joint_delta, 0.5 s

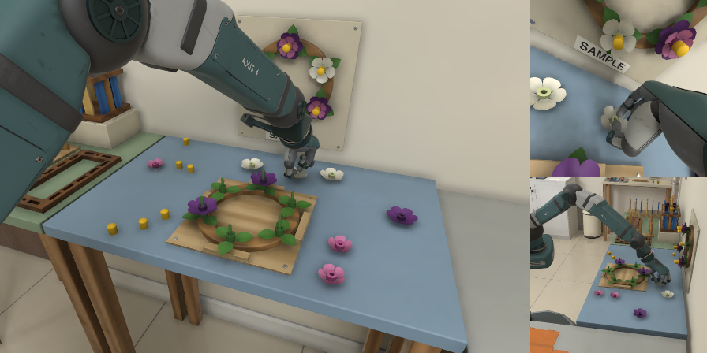R joints 35 45 79 19 10, 644 -383 12, 7 8 -99, 73 -68 0, 3, tips 18 34 106, 18 59 108, 6 43 66. Torso joints 487. Base. Camera -1 -280 407, 85 -4 -52, -4 -100 2

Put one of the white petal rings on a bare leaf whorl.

R547340692467501498t500503498i500497498m500500500 B500500500
